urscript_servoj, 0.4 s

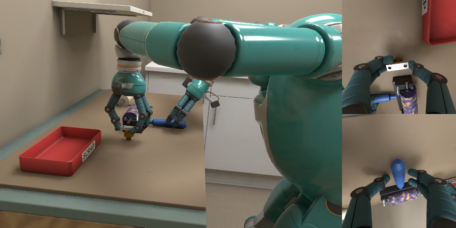R joints 108 27 -88 121 52 -79 32, 399 92 34, 51 23 -83, -10 97 21, 39, tips 0 -28 146, 12 27 147, -12 28 146. L joints 85 66 -62 100 -91 92 47, 496 239 48, -1 0 -100, 100 -9 -1, 36, tips 0 27 145, 12 -19 145, -12 -32 147. Torso joints 454. Base. Camera 254 934 309, 17 -94 -29, -98 -20 7
servoj([1.8805, 0.4797, -1.5436, 2.1045, 0.9018, -1.3775, 0.5500]) # right
rq_move(177) # right
set_thumb([0.000, -0.028, 0.146]) # right
set_index([0.012, 0.027, 0.147]) # right
set_middle([-0.012, 0.028, 0.146]) # right
servoj([1.4797, 1.1547, -1.0863, 1.7472, -1.5802, 1.5978, 0.8277]) # left
rq_move(183) # left
set_thumb([0.000, 0.027, 0.145]) # left
set_index([0.012, -0.019, 0.145]) # left
set_middle([-0.012, -0.032, 0.147]) # left
set_torso([0.454])
set_base([0.000, 0.000, 0.0000])

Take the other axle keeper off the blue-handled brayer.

rq_move(176) # right
set_thumb([0.000, -0.029, 0.145]) # right
set_index([0.012, 0.028, 0.147]) # right
set_middle([-0.012, 0.027, 0.147]) # right
servoj([1.4701, 1.1504, -1.0903, 1.7460, -1.5899, 1.5888, 0.8276]) # left
rq_move(184) # left
set_thumb([0.000, 0.028, 0.145]) # left
set_index([0.012, -0.020, 0.145]) # left
set_middle([-0.012, -0.033, 0.147]) # left
